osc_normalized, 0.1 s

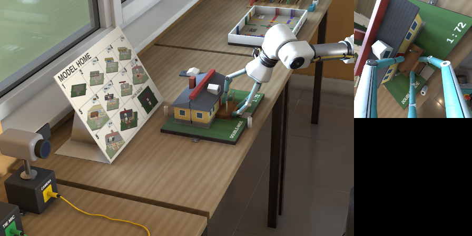R 294 -384 838, 34 -37 -87, -62 61 -50, 47, tips 0 -35 199, 24 11 202, -24 11 202. Base. Camera 1108 1122 1750, -33 -81 -48, -92 40 -4

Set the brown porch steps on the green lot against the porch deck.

[0.000, 0.000, 0.000, 0.000, 0.000, 0.000, 0.38, 0.000, 0.000, 0.000, 0.059, 0.020, 0.006, -0.059, 0.016, 0.006, 0.000, 0.000, 0.000]
